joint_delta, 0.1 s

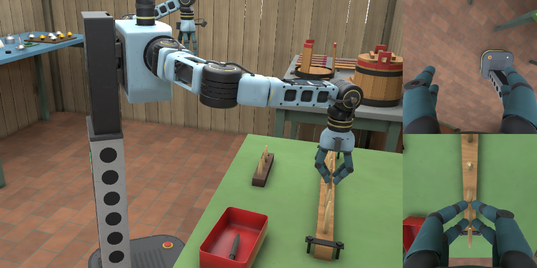R joints 83 84 -88 78 91 -85 29, 424 -569 144, 0 0 -100, 81 -58 0, 4, tips 18 -10 131, 19 10 131, -19 11 131, -19 -10 131. L joints -59 81 88 126 104 -115 121, 308 396 305, 0 0 -100, 0 -100 0, 112, tips 19 66 131, 19 -66 131, -19 -66 131, -19 66 131. Torso joints 684. Base. Camera -198 -1351 642, 29 88 -38, 95 -31 1

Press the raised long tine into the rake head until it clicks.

R495499497498501508499496t500505500i500495500m500496500r500505500
